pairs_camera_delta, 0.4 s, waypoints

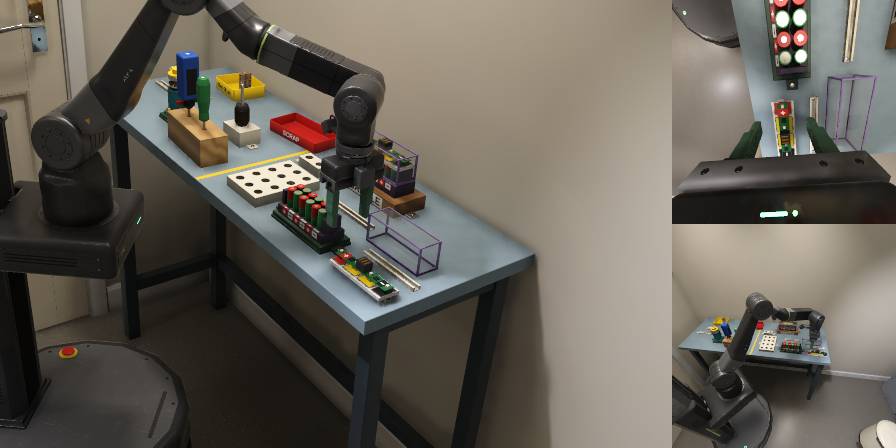R 23 -16 1514, -7 86 50, 80 -25 54, 64. Base. Camera 849, 7 -86 -50

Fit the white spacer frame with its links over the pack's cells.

position x=+30 y=+53 z=-29 rotation rx=-0.2 ry=+0.1 rz=-0.1 | base forward=+0 left=+0 turn_left=+0.0
